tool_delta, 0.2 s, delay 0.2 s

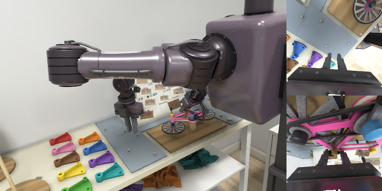R 156 508 1005, -32 73 60, -88 0 -47, 36. L -104 446 752, 0 100 0, 85 0 -52, 19. Base. Camera 1376, -5 37 93, 99 13 0

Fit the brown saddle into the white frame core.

R502501499500500500464 L500500500 B500500500
